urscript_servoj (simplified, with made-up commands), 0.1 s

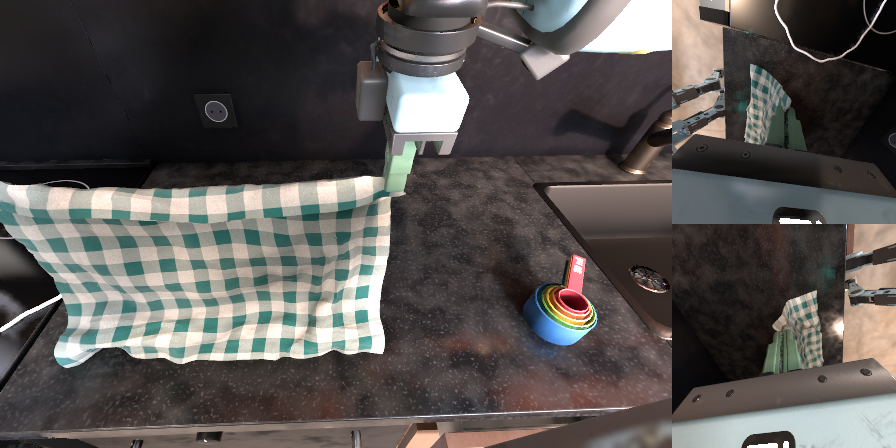R joints 137 35 -86 111 110 -99 -3, 415 -134 1186, 13 -2 -99, -98 17 -13, 2. L joints 132 53 -85 97 102 -104 -53, 493 301 1185, 12 -2 -99, 98 -17 12, 2. Torso joints 458. Base. Head -12 44. Camera 162 -17 1378, 70 -15 -69, -21 -98 0
right: servoj([2.3921, 0.6140, -1.5091, 1.9329, 1.9216, -1.7273, -0.0507])
right: rq_move(251)
left: servoj([2.2971, 0.9207, -1.4905, 1.6963, 1.7826, -1.8165, -0.9320])
left: rq_move(249)
set_torso([0.458])
set_base([0.000, 0.000, 0.0000])
set_head([-0.2080, 0.7662])

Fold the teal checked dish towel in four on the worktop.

right: servoj([2.3090, 0.6083, -1.5464, 1.8426, 1.8414, -1.6991, -0.1492])
right: rq_move(248)
left: servoj([2.2348, 0.8416, -1.5328, 1.5741, 1.7259, -1.7652, -0.9937])
left: rq_move(248)
